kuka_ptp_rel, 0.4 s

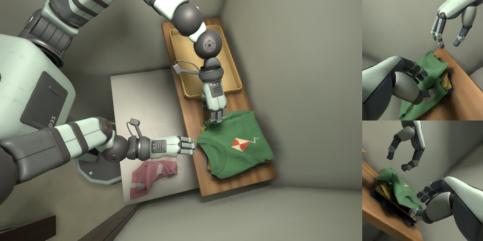R joints 144 -2 39 129 55 59 31, 537 -46 445, 70 13 -70, 69 12 72, 25, tips 13 21 104, 18 58 105, 3 58 105, -11 58 102. L joints 128 29 55 82 22 -33 -72, 588 57 471, 10 -17 -98, -45 87 -20, 31, tips 13 -18 104, 17 -61 105, 3 -61 105, -10 -61 102. Torso joints 843. Base. Camera 482 -149 965, 5 33 -94, 99 14 10

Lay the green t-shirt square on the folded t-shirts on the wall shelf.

R: PTP_REL {A1 0.00, A2 -0.02, A3 0.02, A4 0.00, A5 0.05, A6 -0.01, A7 0.04}
R: GRIP(24.5)
L: PTP_REL {A1 0.09, A2 -5.64, A3 -0.17, A4 -3.27, A5 3.29, A6 2.06, A7 4.95}
L: GRIP(30.9)
